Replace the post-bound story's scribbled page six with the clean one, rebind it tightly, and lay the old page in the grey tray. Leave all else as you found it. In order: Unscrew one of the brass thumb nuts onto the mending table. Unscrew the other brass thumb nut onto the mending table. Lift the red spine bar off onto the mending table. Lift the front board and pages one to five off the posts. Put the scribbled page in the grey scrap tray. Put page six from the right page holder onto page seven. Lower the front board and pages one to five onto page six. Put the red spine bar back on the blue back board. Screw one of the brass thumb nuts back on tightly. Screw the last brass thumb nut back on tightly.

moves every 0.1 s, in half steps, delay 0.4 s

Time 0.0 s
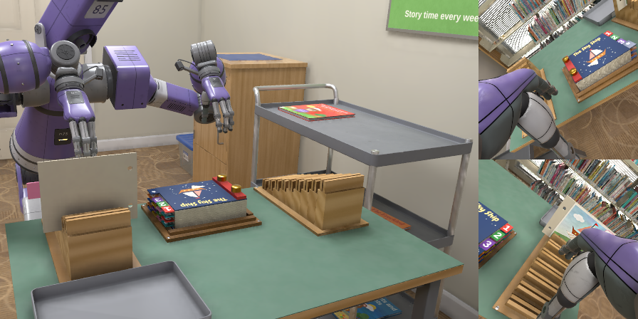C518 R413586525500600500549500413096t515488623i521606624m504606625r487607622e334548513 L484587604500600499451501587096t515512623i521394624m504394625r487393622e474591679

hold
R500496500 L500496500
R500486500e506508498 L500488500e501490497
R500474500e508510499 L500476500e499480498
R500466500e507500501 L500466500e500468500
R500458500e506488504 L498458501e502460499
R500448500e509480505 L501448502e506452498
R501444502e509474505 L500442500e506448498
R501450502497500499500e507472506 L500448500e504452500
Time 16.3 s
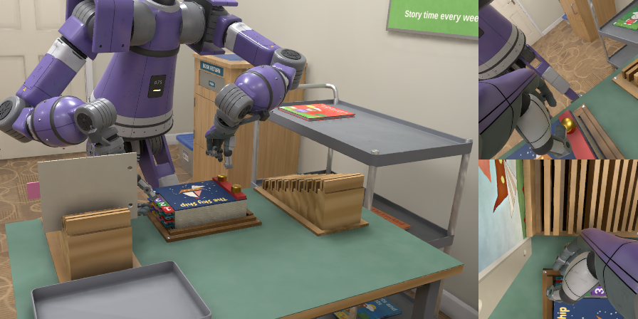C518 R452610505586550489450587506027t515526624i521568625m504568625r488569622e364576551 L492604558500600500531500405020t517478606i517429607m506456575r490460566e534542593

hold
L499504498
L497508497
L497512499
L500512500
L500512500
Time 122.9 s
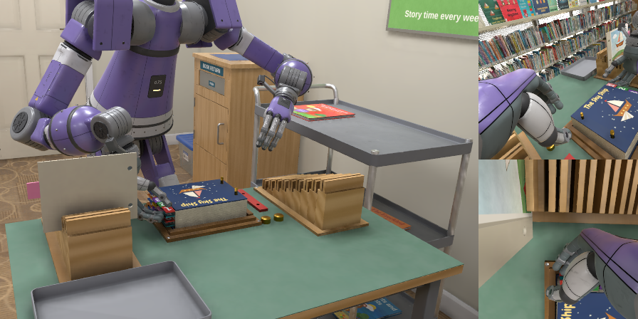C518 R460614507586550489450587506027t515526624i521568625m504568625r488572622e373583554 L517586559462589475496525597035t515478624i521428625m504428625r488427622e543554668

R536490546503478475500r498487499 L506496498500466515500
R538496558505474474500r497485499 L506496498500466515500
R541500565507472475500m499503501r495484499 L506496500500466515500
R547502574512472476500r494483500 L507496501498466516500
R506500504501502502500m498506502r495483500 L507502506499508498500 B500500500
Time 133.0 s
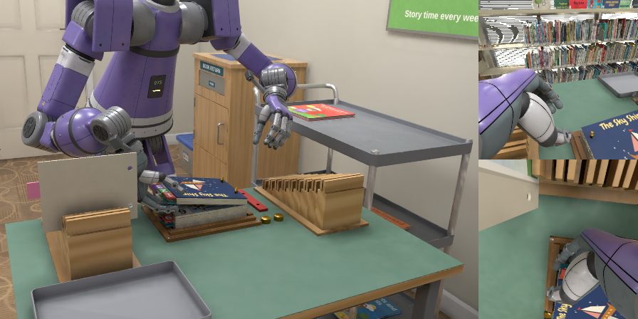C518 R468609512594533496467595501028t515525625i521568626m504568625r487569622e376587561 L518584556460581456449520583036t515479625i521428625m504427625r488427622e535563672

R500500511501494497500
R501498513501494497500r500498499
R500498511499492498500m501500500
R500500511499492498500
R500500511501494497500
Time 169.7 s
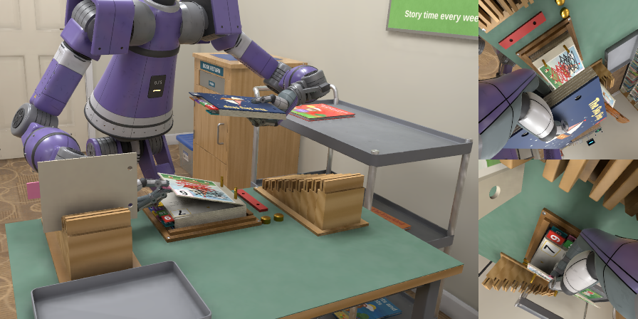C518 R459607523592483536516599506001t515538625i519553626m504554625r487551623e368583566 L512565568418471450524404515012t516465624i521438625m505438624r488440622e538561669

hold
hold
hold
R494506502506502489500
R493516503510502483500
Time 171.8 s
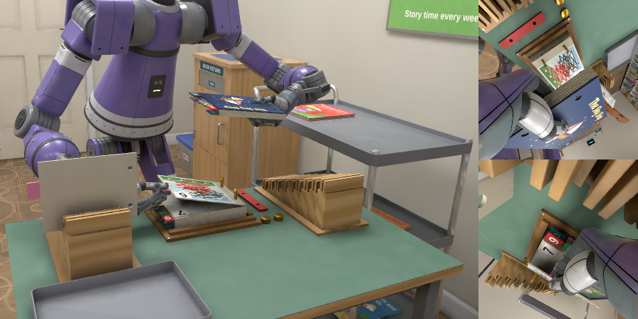C518 R459609523591478535520598508001t515537625i519553626m504554625r488551623e369584567 L512565568418471450525404515012t516465624i521438625m505438624r488440622e538561669

R501494502 Lm500507497
R501494504
R500494506
R497492508
R494492507
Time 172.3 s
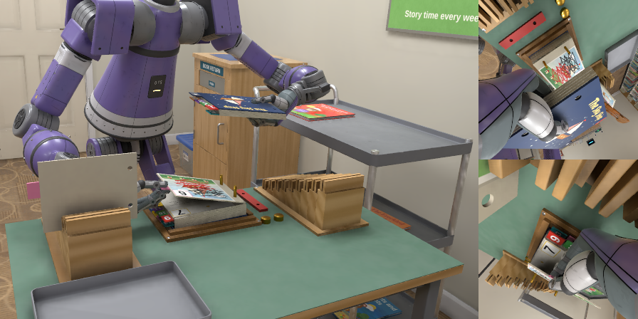C518 R459608522591478535520598508001t515537625i519553626m504554625r487551623e368584567 L512565568418471450525404515012t516465624i521438625m505438624r488440622e538561669

R493494505505500496500
R495494504
R499494503
hold
hold
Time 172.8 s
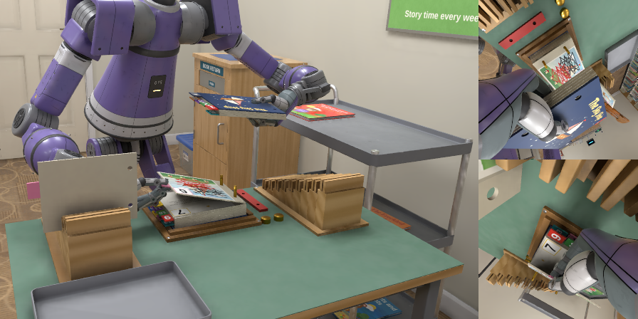C518 R459606523591478535520598507001t515537625i519553626m504554625r488552623e368583567 L512565568418471450525404515012t516465624i521438625m504438624r488440622e538561669

hold
R497504503
R497512503
R497516503
R497516503
R496514501
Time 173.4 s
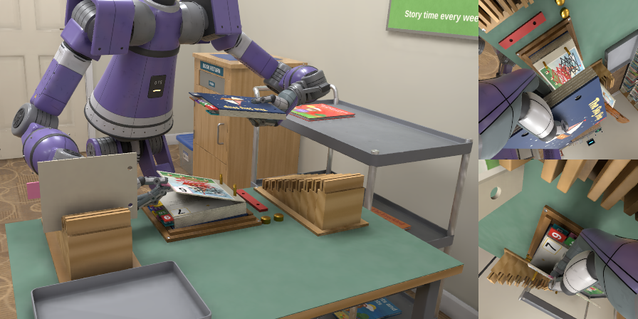C518 R459606523591478535521598508002t515537625i519553626m504554625r487552623e368583567 L512565568418471450525404515012t516465624i521438625m504438624r488440622e538561669

R494512500
R496504500
R499498498t502525490
R502494499
R501494504
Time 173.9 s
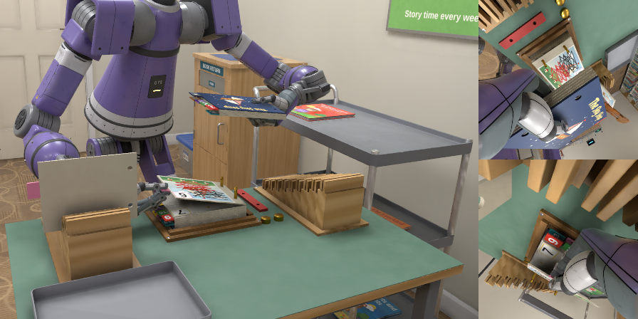C518 R459609523591477535521597508001t515537625i519553626m504554625r487552623e369584567 L512565568418471450525404515012t516465624i521438625m504438624r488440622e538561669

R500494506
R499494507 Lr500506498
R494494507
R493494505
R493494503 Lr501506498
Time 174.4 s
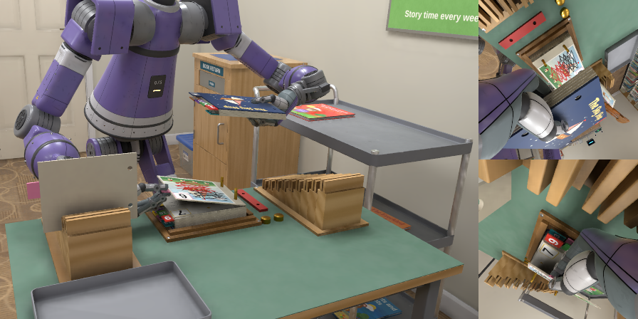C518 R459609523591477535521597508001t515538625i519553626m504554625r487551623e369584567 L512565568418471450524404515012t516465624i521438625m504438624r488440622e538561669

R494494500
R497494499
R500494500
R503494501
R501494504
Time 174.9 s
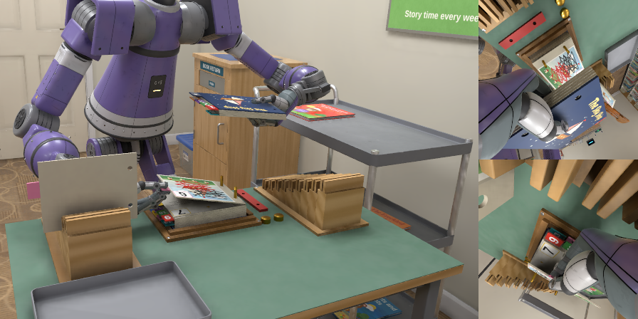C518 R459608523591478535521597508001t515538625i519553626m504554625r488552623e368584567 L512565568418471450525404515012t516465624i521438625m504438624r488440622e538561669

R500492506
R497492508
R494494507
R491494506
R494494502
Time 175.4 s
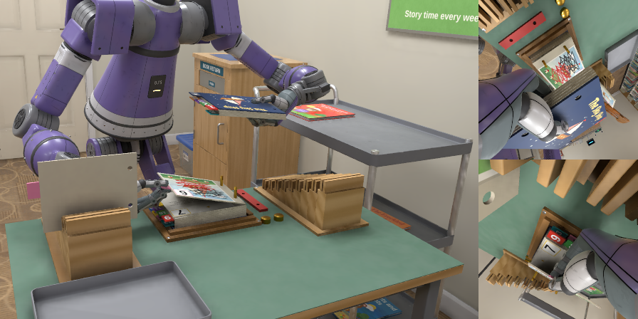C518 R459607523591478535521597508001t515537625i519553626m504554625r487552623e368584567 L512565568418471450525404515012t516465624i521438625m504438624r488440622e538561669

R498494501
hold
hold
hold
R497504503
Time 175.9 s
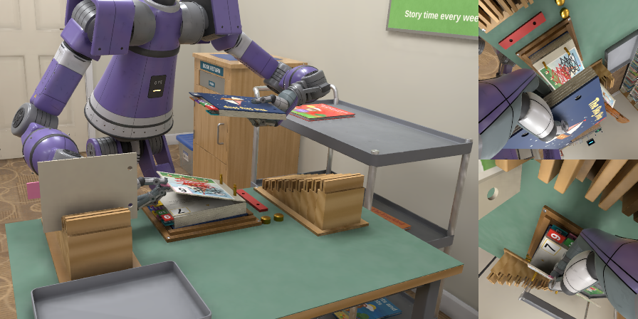C518 R459606523591478535521597508002t515537625i519553626m504554625r487552623e367583567 L512565568418471450525404515012t516465624i521438625m504438624r488440622e538561669

R497512503
R499516503
R499516503
R494514500
R493512499
R497506497
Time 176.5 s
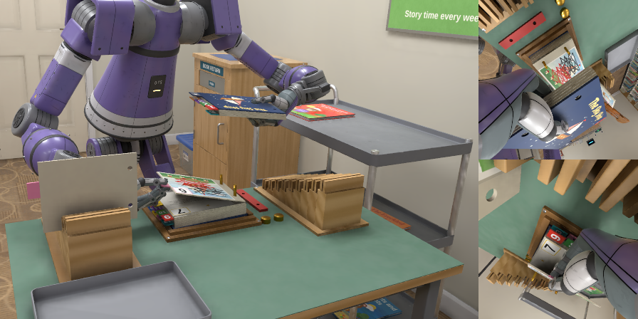C518 R459607523591478535521597508001t515537625i519553626m504554625r487552623e368583567 L512565568418471450525404515012t516465624i521438625m504438624r488440622e538561669

R501498497
R502494499
R503494503
R500494506
R497494510
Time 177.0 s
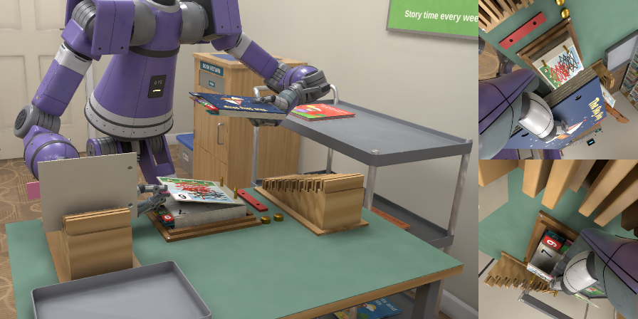C518 R459610523591477535521597509001t515538625i519553626m504554625r487552623e369584567 L512565568418471450525404515012t516465624i521438625m504438624r488440622e538561669

R495494509
R493494505
R494494500
R493494499
R497494497
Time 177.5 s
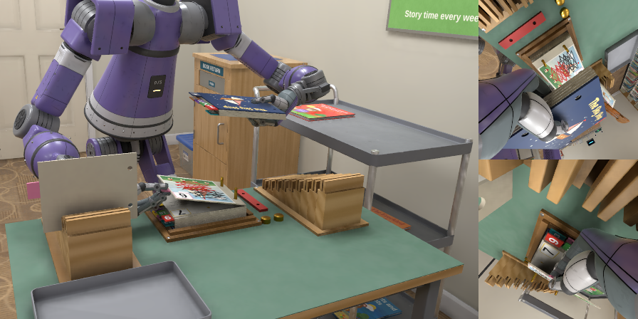C518 R459609523591477535521597508001t515538625i519553626m504554625r487551623e368584567 L512565568418471450524404515012t516465624i521438625m504438624r488440622e538561669

R501494497
R504494500
R504494505
R500494506
R497494508
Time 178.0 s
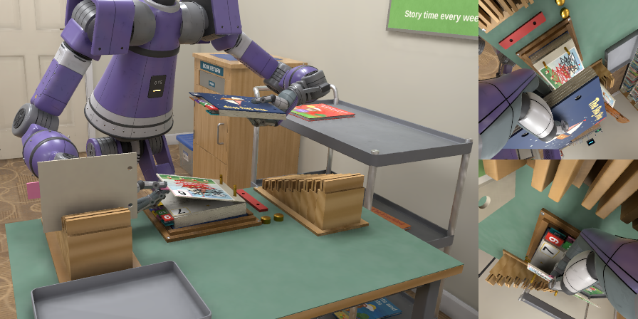C518 R459608523591477535521597508001t515538625i519553626m504554625r487552623e368584567 L512565568418471450525404515012t516465624i521438625m504438624r488440622e538561669

R492494507 Li499517494
R491492506
R494492502
R497494499
Rt501525490i501485494m500493497
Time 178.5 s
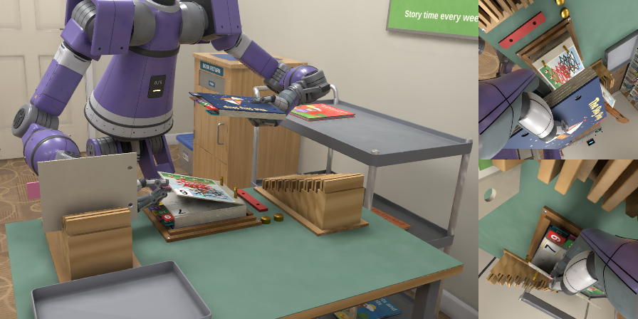C518 R459607523591478535521597508002t515537625i519553626m504554625r487552623e368583567 L512565568418471450525404515012t516465624i521438625m504438624r488440622e538561669

hold
hold
hold
R496504501
R496512501
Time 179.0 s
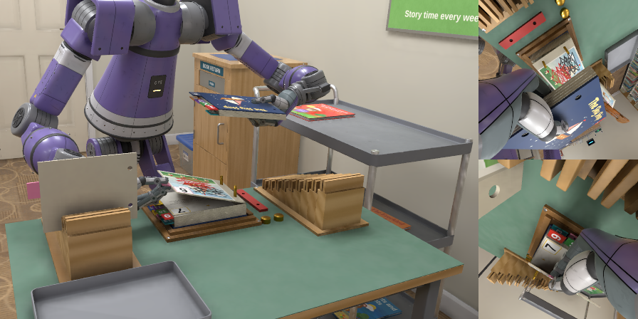C518 R459606523591478535521597508002t515537625i519553626m504555625r487552624e367583567 L512565568418471450525404515012t516465624i521438625m504438624r488440622e538561669

R498516501
R498516501 Lm500507498
R496514500
R493512499
R497506497
R501498497
